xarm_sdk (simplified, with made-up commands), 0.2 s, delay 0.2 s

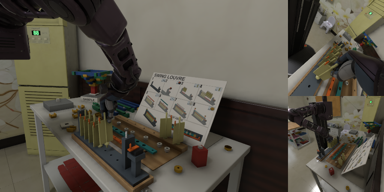R 292 -259 921, 0 0 -100, 0 100 0, 0, tips 13 32 104, 20 44 105, 5 44 105, -8 35 47, -18 35 43. Base. Camera -4 -762 1143, 66 71 -23, 74 -67 2
arm.set_servo_cartesian([292.2, -259.4, 921.3, -179.9, 0.1, 179.8])
arm.set_gripper_position(0)
arm.move_thumb(12.5, 31.8, 103.8)
arm.move_index(19.5, 43.7, 105.1)
arm.move_middle(4.8, 43.7, 105.3)
arm.move_ring(-8.5, 35.2, 47.2)
arm.move_little(-18.1, 34.8, 43.1)
base.move(0.0, 0.0, 0.0)

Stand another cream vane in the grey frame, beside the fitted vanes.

arm.set_servo_cartesian([290.9, -259.0, 920.3, -184.1, -0.3, 180.5])
arm.set_gripper_position(4)
arm.move_thumb(14.6, 45.0, 98.4)
arm.move_index(18.0, 36.8, 102.2)
arm.move_middle(4.4, 37.1, 102.0)
arm.move_ring(-8.6, 35.4, 46.9)
arm.move_little(-17.6, 34.0, 43.7)
base.move(0.0, 0.1, 0.0)
